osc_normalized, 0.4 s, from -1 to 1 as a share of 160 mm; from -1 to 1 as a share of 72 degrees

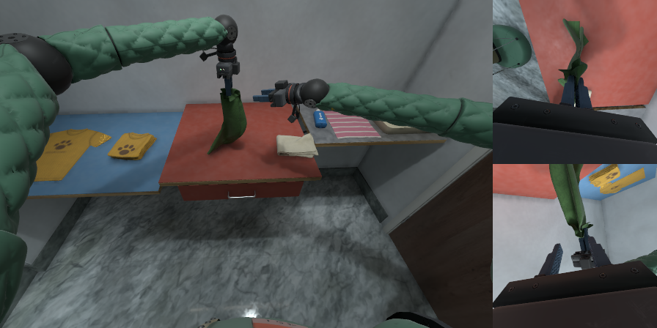R 839 -97 476, 59 75 -29, -79 62 1, 50. L 906 24 462, 0 -1 -100, 95 -30 0, 5. Base. Head -3 45. Camera 148 -6 810, 70 -4 -72, -5 -100 0

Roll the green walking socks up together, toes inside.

[0.002, -0.004, -0.002, 0.000, 0.000, 0.000, 0.10, 0.006, -0.169, 0.195, 0.000, -0.002, -0.236, 0.89, 0.000, 0.000, 0.000, 0.000, 0.000]
